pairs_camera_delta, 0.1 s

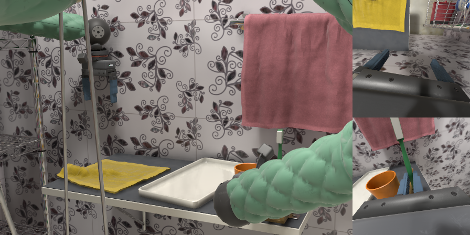R 223 133 1005, 54 -9 83, 84 8 -54, 11. L -245 -63 1492, 3 98 19, -80 -9 59, 110. Camera 410, -3 -98 -19

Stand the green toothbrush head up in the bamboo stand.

R: position x=-1 y=+2 z=+0 rotation rx=-0.1 ry=+0.0 rz=+0.0 grip=-3 | L: position x=+0 y=+0 z=+0
